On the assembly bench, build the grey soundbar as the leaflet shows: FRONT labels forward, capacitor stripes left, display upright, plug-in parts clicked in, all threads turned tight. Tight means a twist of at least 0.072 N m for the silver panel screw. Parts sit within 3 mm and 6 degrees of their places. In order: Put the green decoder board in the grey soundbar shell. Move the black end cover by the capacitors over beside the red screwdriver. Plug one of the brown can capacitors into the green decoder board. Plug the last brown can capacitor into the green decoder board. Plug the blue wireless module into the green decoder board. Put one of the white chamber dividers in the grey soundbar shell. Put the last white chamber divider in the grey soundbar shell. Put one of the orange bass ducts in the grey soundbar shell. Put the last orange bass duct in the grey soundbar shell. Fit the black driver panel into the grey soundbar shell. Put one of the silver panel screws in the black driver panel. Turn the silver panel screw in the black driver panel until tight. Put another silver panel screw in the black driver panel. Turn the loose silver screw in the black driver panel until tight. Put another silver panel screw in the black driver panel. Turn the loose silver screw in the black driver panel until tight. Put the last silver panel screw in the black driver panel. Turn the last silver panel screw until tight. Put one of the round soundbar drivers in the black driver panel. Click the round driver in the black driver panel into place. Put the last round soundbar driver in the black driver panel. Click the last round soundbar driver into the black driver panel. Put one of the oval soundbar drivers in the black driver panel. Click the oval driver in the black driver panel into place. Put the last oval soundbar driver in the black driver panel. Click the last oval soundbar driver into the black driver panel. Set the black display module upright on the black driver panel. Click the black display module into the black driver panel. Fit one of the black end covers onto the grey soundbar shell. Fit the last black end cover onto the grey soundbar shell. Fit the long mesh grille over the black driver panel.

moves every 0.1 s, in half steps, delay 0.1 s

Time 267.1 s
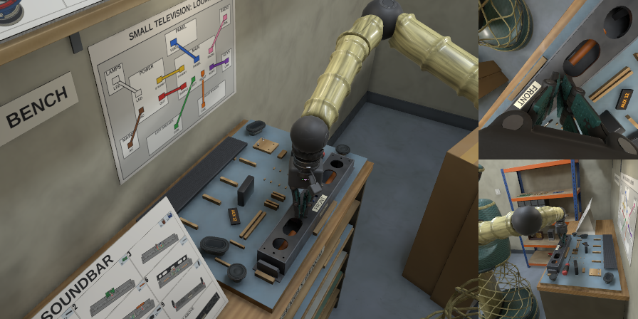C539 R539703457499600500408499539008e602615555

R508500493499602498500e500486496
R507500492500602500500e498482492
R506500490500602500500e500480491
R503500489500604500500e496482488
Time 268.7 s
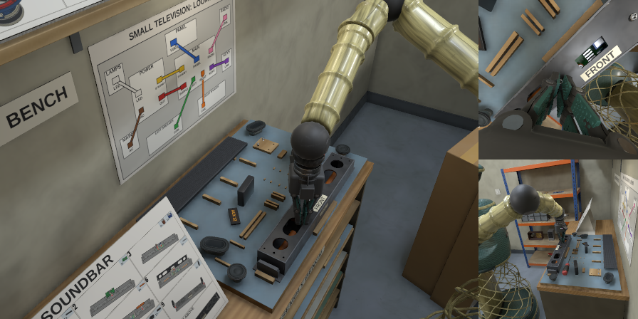C539 R538703451499600500599500483008e598598543

hold
R500500500500500500510
R499500498500500500507
hold
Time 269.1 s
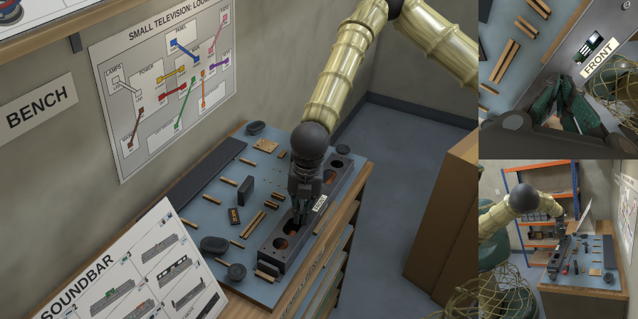C539 R537703451499600500598500481015e598598543

hold
R500500500500496500500
R504500500500464500500
R509500500500422500500
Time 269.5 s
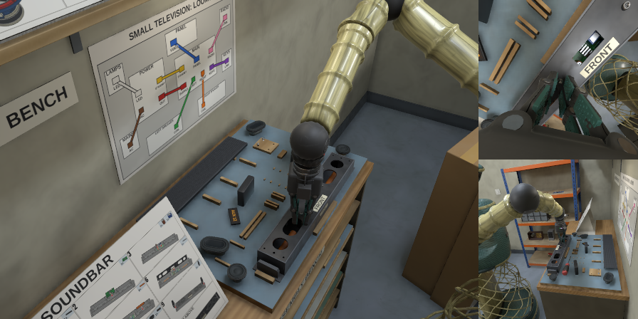C539 R538703451500600500600500491015e598598544

R512500501500398500500
R511500503500392500500e504530520
R509500504500394500500e505530522
R508500507500396500500e506528519
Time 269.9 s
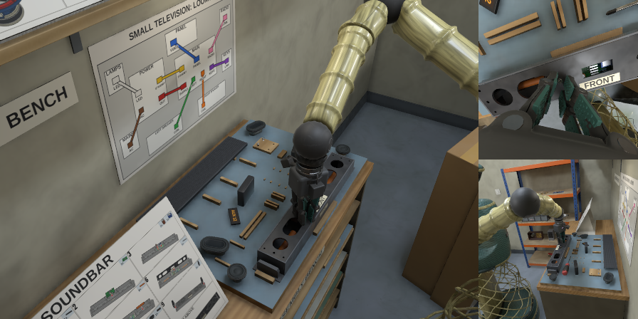C539 R540703451500600500583500556015e599604548

R507500508500398500500
R505500509500398500500
R503500510499398498500
R500500509499396498500
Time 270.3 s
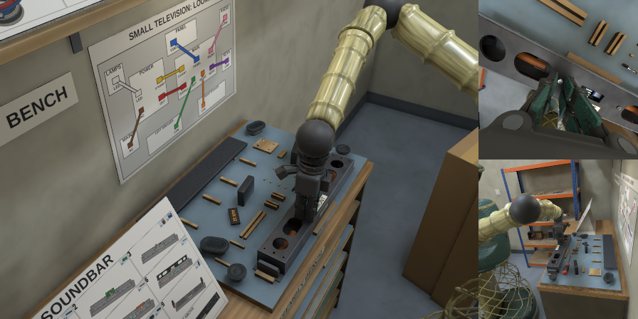C539 R541703454500600500512500599015e601608551

R499500510500396500500e506524515
R498500508500398500500e504528516
R495500507498398501500
R493500508500398500500
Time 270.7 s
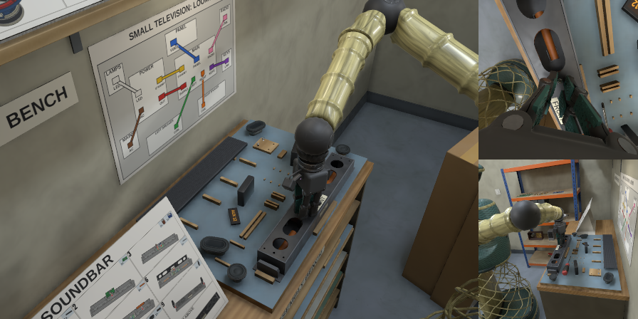C539 R541703456500600499440500580015e602613554

R492500507500398500500
R490500503500398500500
R489500501500398500500
R489500501500398500500e496520505
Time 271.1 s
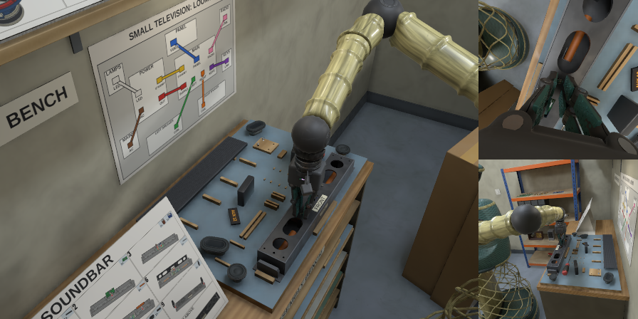C539 R538703457500600500401500516015e601616555

R490500499498398501500e495524503
R491500496498398501500e496514500
R490500494500396500500e492512498
R491500491500396500500e492512498
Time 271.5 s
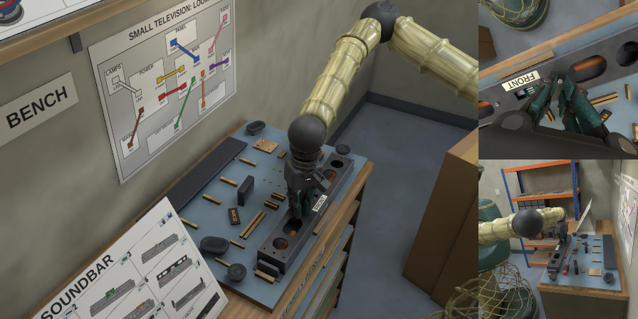C539 R536703456500600499418500443015e600619555

R493500490500398500500e492512498
R495500491501396502500e492512498
R497500490501394502500e492512498
R500500487500394500500e492512498
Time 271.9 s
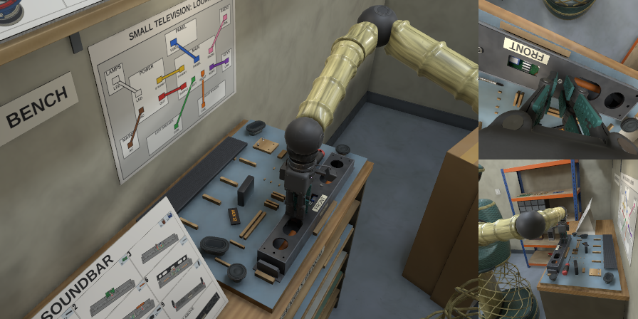C539 R535703455500600500482500402015e598622554

R501498488500392500500e491516496
R503500489500392500500
R506502490500392500500
R504500491500414500485
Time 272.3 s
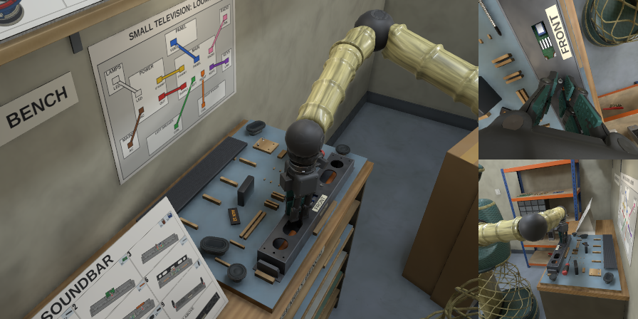C539 R536703452500600500558500419015e597625554

R502500495500456500500
hold
hold
R498500501500520500500
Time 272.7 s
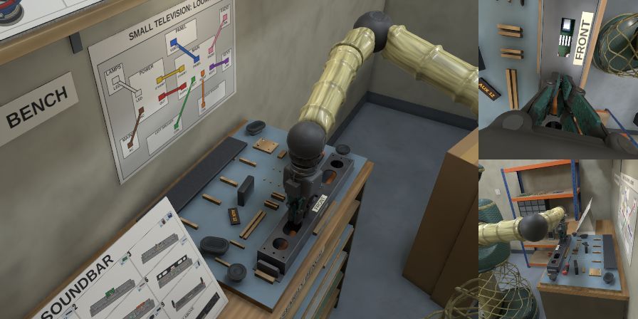C539 R536703452500600500573500432008e596625553

R496500505500562500500
R495500507500594500500e507492505
R496500509500606500500e508494507
R499500510500606500500e507492505
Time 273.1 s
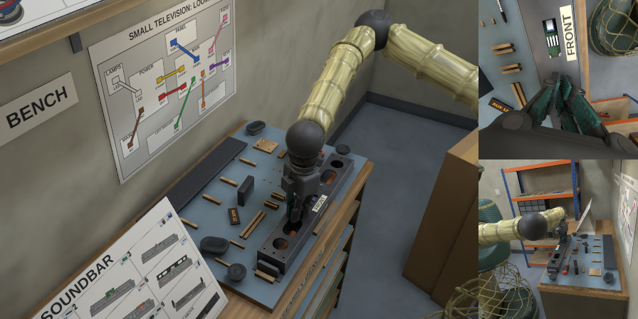C539 R535703453500600500532500405008e597624554

R501500511502606499500e507490505
R503500510502606499500e510486506
R505500509502606499500e509488504
R507500508502604499500
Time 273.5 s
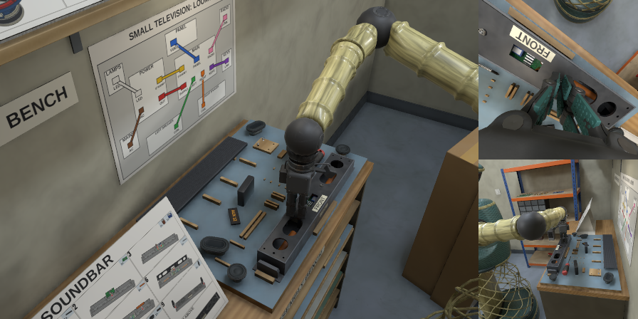C539 R535703455500600499454499411008e599621555

R508500507502602499500
R510500506500602500500
R511500503500602500500e508488502
R510500501502602499500e503494501
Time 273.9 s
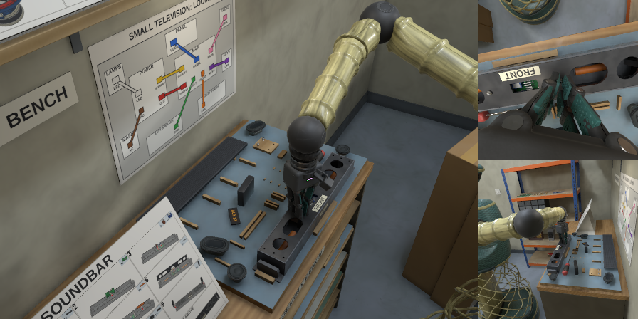C539 R537703457499600499405499468008e601618555

R511500499502602499500
R510500497500602500500
R509500495500602500500
R508500493499602498500
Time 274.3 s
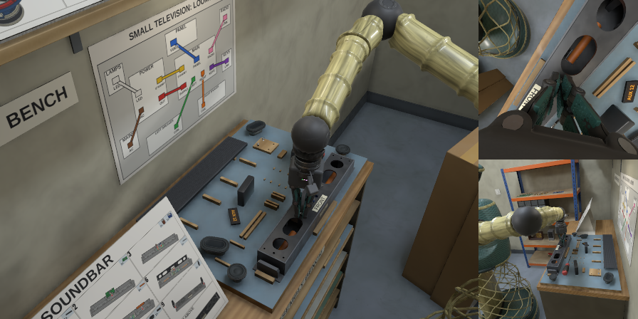C539 R539703457499600500409499543008e602614555

R507500492499604498500e499486494
R507500492500604500500e498486492
R504500491500602500500e498484492
R503500489499602498500e495480487
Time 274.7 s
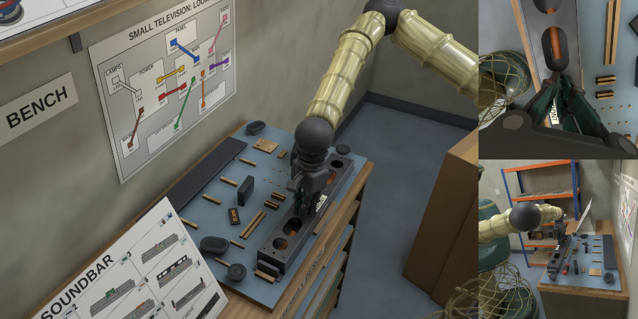C539 R541703455499600500474500597008e602611553

R501500488499602498500e492482486
R499500489502602499500e492482486
R497500490502602499500e491482484
R495500491500602500500e493480483
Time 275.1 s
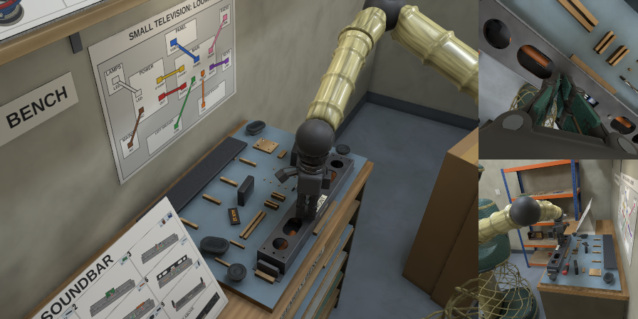C539 R541703453500600500539500592008e600607550

R493500492500604500500e493476483
R492500493500606500500e495474482
R490500494500608500500e495476482
R489500497500606500500e495478482
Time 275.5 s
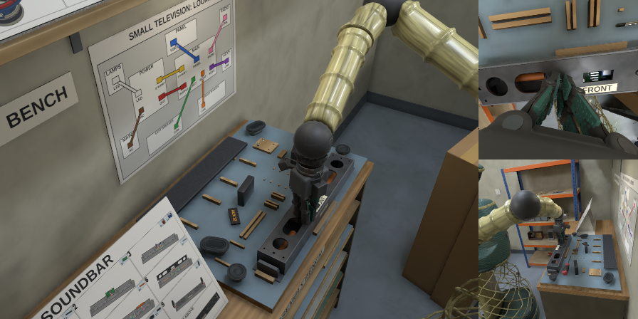C539 R539703451500600499596500528008e599601546

R490500499500600500500e496478484
R493500499500564500500
hold
hold
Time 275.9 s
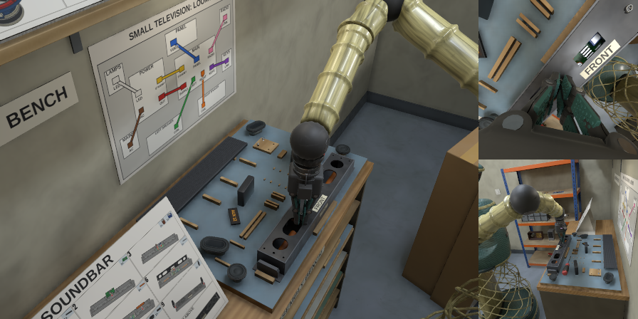C539 R538703451500600500598500481008e598598544

R500500500500500500500
R500500500500500500510
R500500500500500500507
hold
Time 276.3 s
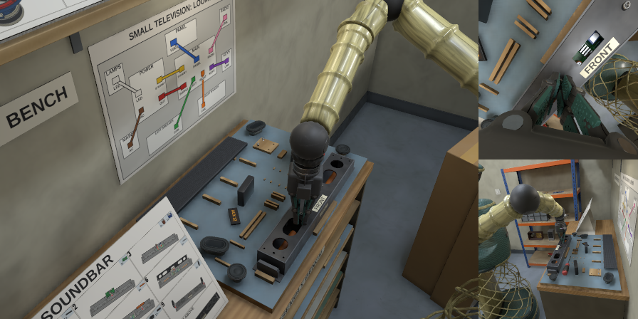C539 R538703451500600500598500481015e598598544

hold
R502500499500492500500
R504500500500456500500
R509500500500416500500
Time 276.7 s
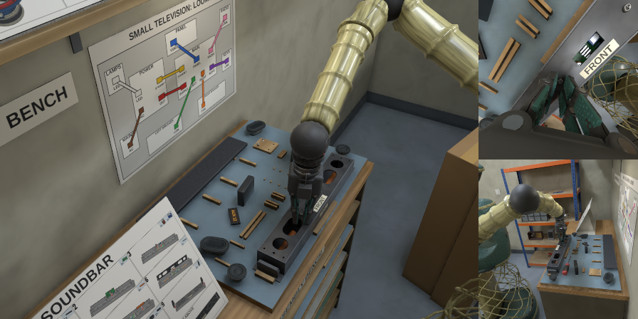C539 R538703451500600500600500494015e598599544

R512500501500396500500e503528519
R511500503500392500500e504530520
R509500504500394500500e506526519
R507500505500396500500e507522517
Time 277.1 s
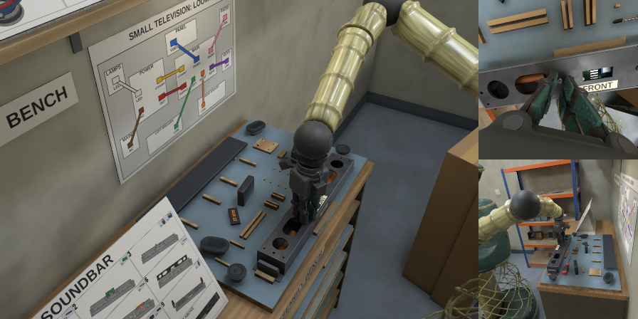C539 R540703452500600500575500567015e599604548

R507500508500398500500e507522517
R503500510500398500500e507522517
R503500510500398500500e507522517
R501500511500398500500
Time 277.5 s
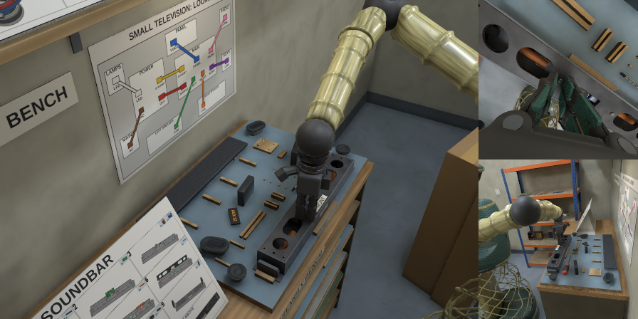C539 R541703454500600500499500600015e601609552

R499500510500398500500
R496500509500396500500
R495500507500396500500e503522510
R494500506499398498500e501524511
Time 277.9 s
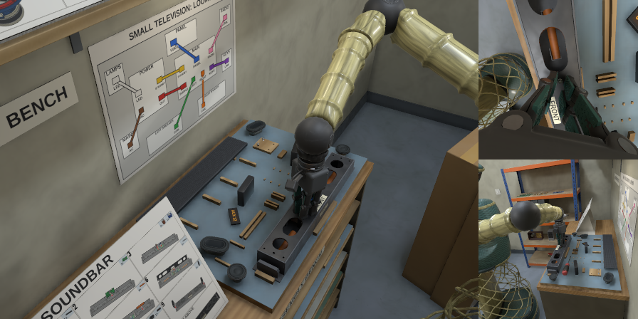C539 R540703456499600500436500577015e602613554

R492500507499398498500e499520507
R488500504500398500500e498516505
R489500501500398500500
R490500499500398500500
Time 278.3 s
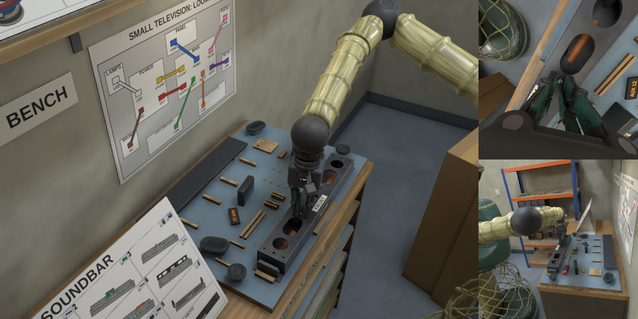C539 R538703457500600500401500512015e601617555

R489500497498398501500
R491500496498398501500
R491500496500398500500e494516501
R492500493501398502500e489520497
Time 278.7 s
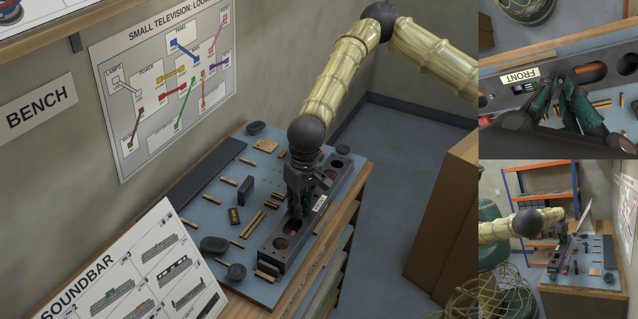C539 R536703456500600499420500440015e600620555

R493500490501398502500
R496500488500396500500
R498500488500392500500
R499498489500394500500e491516496
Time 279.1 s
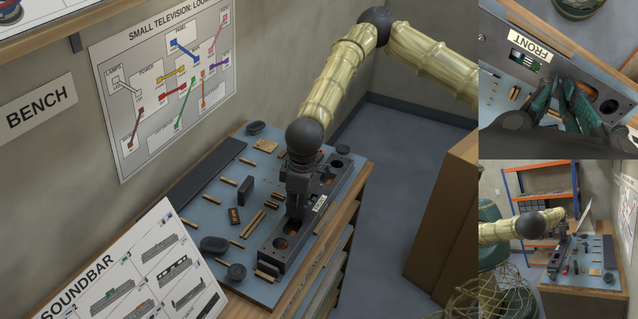C539 R535703454500600500486500401015e598622554

R501498488500392500500
R503500489498392501500
R506502490498394501485
R505500493500422500500
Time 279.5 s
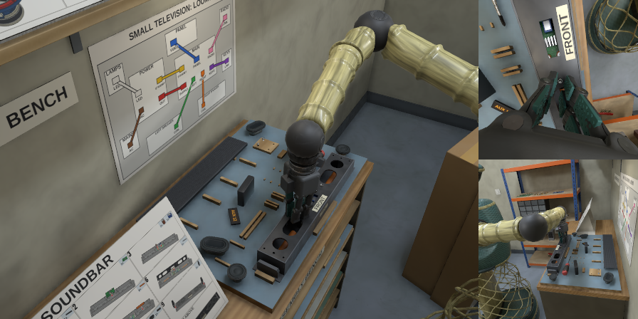C539 R536703452500600499561500421015e597625554

R503500496500464500500
hold
R499500498500500500500
R498500501500528500500
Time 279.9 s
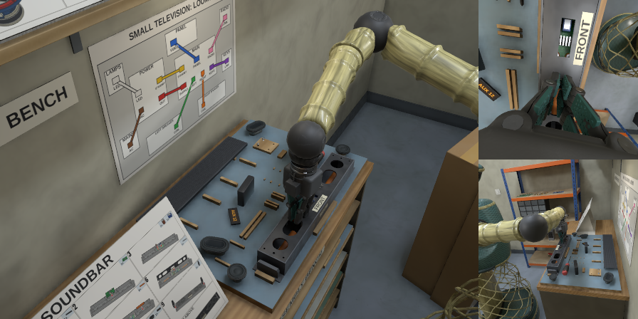C539 R536703452500600500573500432007e597625553

R496500505500570500500e503498501
R495500507500598500500
R496500509500608500500
R499500510502608499500e506490503
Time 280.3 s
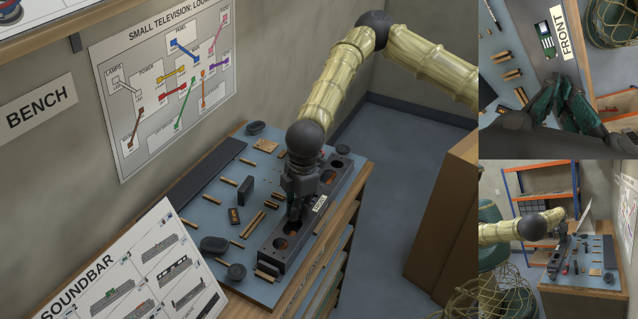C539 R535703453500600499518499402007e598623554

R501500511502606499500e507494505
R503500510502606499500e507490505
R506500511502606499500e509486504
R507500508502604499500e509486504
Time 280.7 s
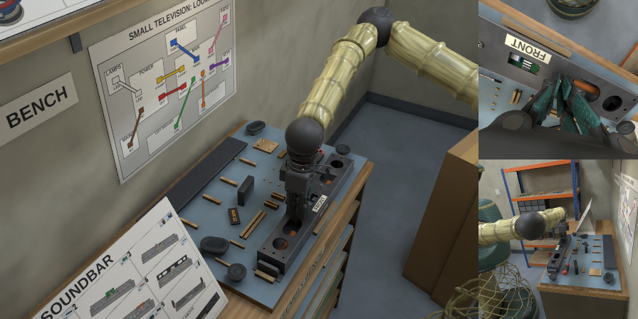C539 R536703456500600499435499424007e599621555

R508500507502604499500e509486504
R509500504500602500500e508486502
R511500503500602500500e507486501
R510500501502602499500e504486500
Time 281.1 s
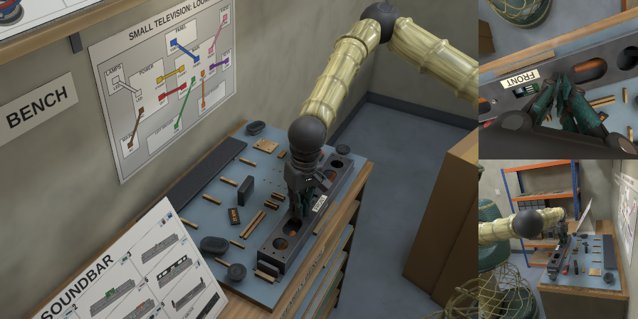C539 R538703457499600499402499482007e601618555

R511500499501602497500e504484500
R510500497500602500500e504484498
R512500496500602500500e503484496
R508500493502602499500e499484494
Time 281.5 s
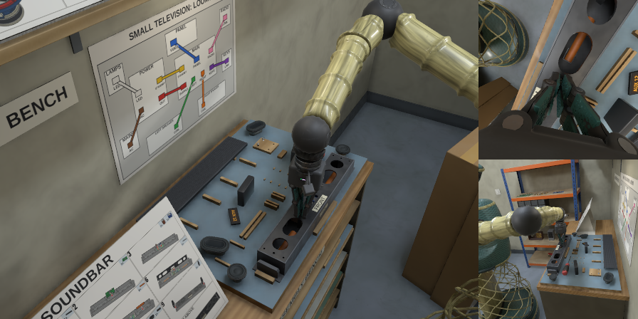C539 R540703456499600500422500562007e602615555

R507500492501602497500
R506500490499602498500
R503500489500602500500
R503500489500604500500e494486489
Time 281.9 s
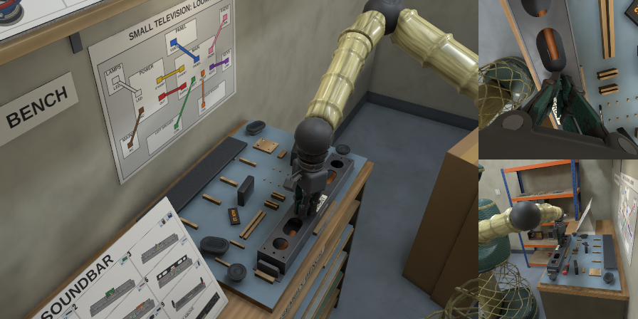C539 R541703455500600500477500597007e601610552

R501500488500602500500e494488489
R499500489500602500500e492484486
R496500488500602500500
R494500489500602500500
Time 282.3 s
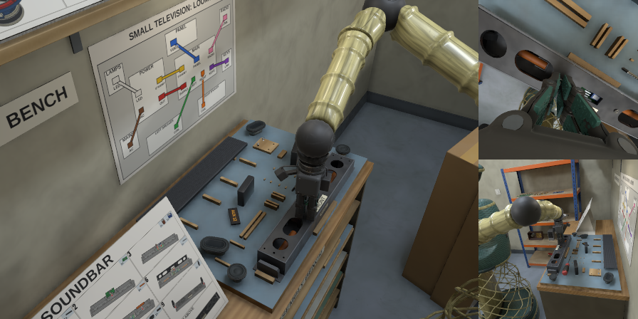C539 R541703452500600500551500586007e600607550

R493500492500604500500
R492500493500606500500e493480483
R490500494500606500500e494482485
R489500497500608500500e495478482
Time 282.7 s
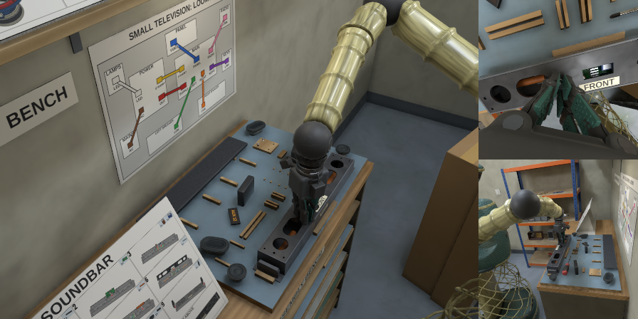C539 R539703451500600499597500525007e598602546

R490500499500594500500e498476483
R493500499500556500500e497490490
hold
hold
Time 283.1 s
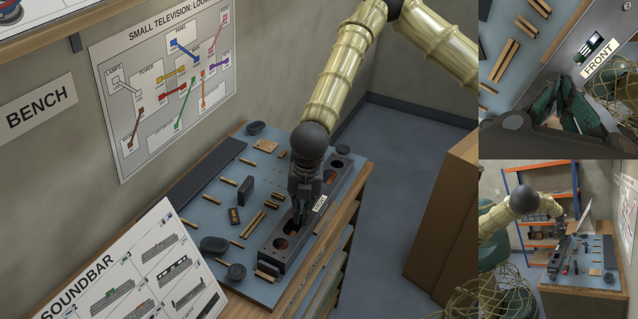C539 R538703451500600500598500481007e598599544

R500500500500500500510
R500500500500500500507
hold
hold
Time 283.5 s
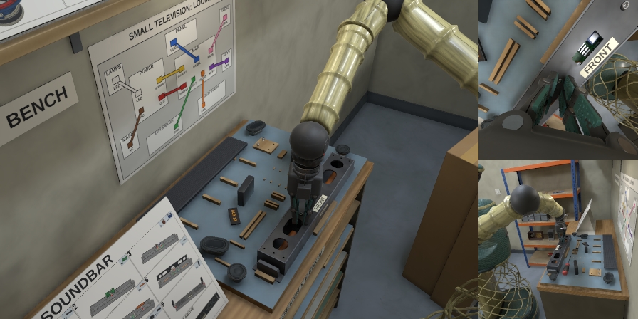C539 R538703451500600500598500480014e598599544

R500500500500498500500
R502500499500468500500
R508500498500424500500
R512500501500398500500
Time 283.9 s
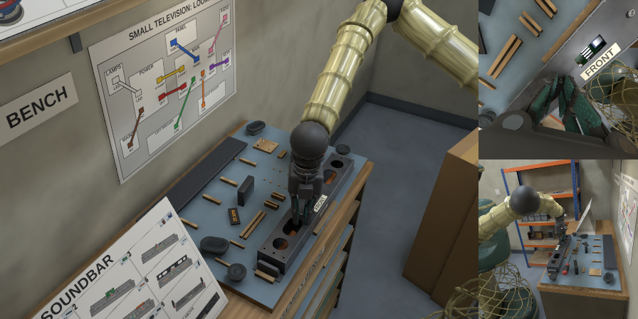C539 R539703451500600500599500517014e598600545

R511500503500392500500e507526521
R509500504500394500500e505532522
R508500507500396500500e507528521
R507500508500398500500
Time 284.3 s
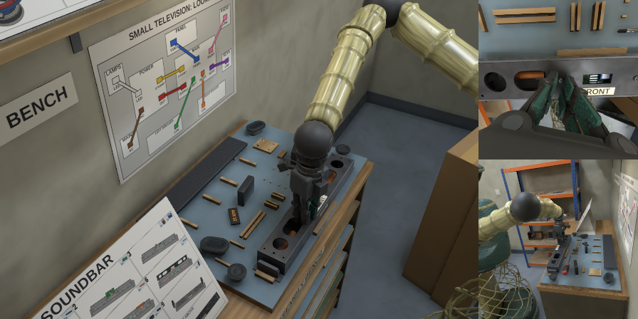C539 R540703452500600500558500582014e599606549

R507500508500396500500
R504500507500396500500
R501500511499398498500
R499500510499398498500e507524517
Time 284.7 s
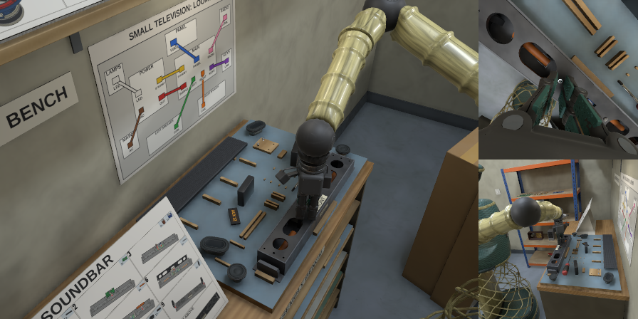C539 R541703454500600500494500600014e601610552

R496500509498398501500e506526515
R496500509498396501500e504522512
R495500507500398500500e503516510
R491500505500398500500e498518505
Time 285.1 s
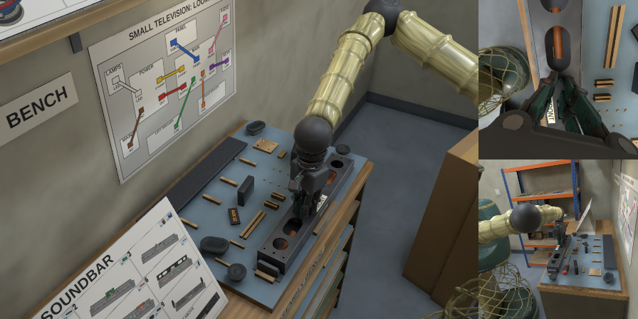C539 R540703456500600499427500568014e602614555

R490500503500398500500e498518505
R490500503500398500500e497516504
R489500501500398500500e496512502
R490500499500396500500e494516501
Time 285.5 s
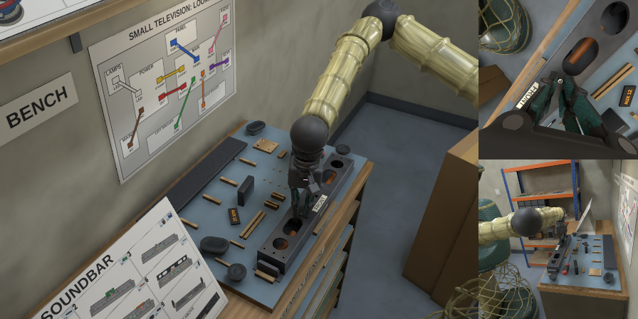C539 R538703457500600500401500489014e601618555

R491500496498398501500
R490500494498398501500
R492500493501398502500
R493500490501396502500
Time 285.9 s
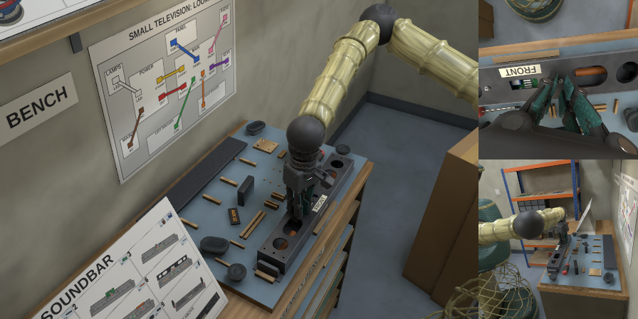C539 R536703456500600500436500423014e600620555

R494498489500396500500e492514498
R496498488500394500500e493516499
R499500489500392500500e492514498
R501500488500392500500e491514496
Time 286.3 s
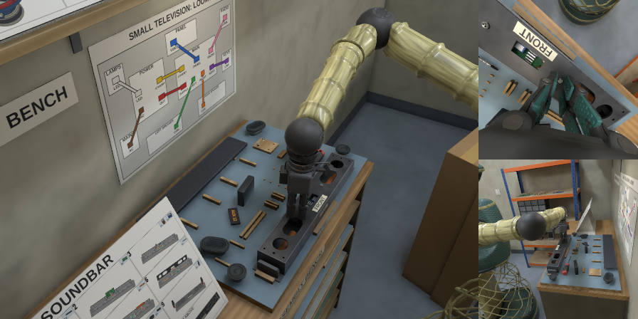C539 R535703454500600500500500400014e598623554

R503502489500392500500
R506502490500394500500
R506500490498410501485
R503500494500450500500
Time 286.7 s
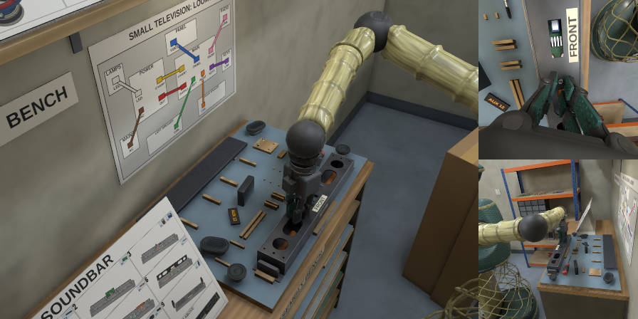C539 R536703452500600500569500427013e597625554

R499500498500486500500
hold
R498500501500518500500
R497500504500558500500e504496503
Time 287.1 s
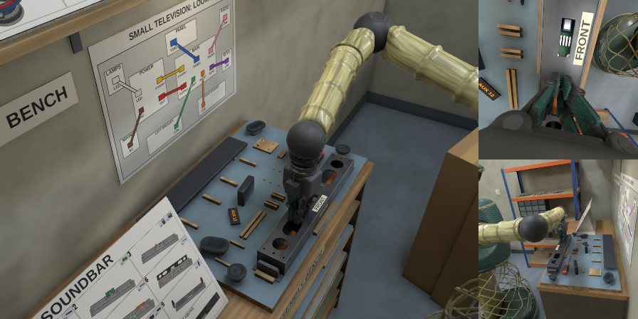C539 R536703452500600500566500425007e596625553

R495500507500592500500
R497500511500604500500e506494503
R499500510502606499500e507492505
R501500511502608499500e506490503
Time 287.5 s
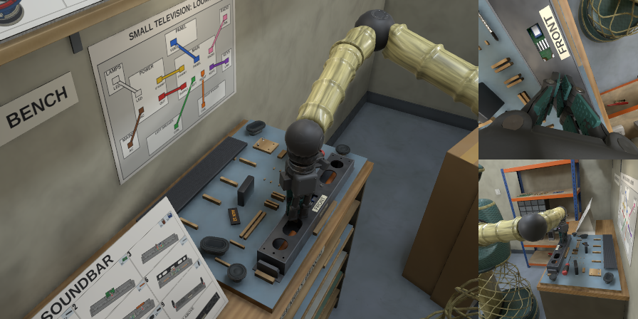C539 R535703454500600499494499400007e598624554

R503500510502608499500e507490505
R505500509502606499500
R507500508502602499500
R508500507502602499500
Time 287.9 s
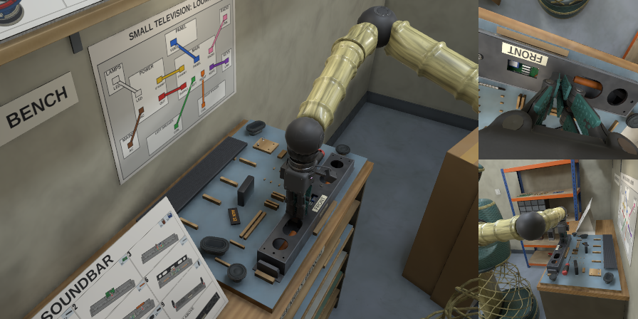C539 R536703456500600499432499427007e600621555

R510500506502604499500e509488504
R509500504500602500500e508492502
R511500503500602500500e507488501
R512500501502602499500e504486500
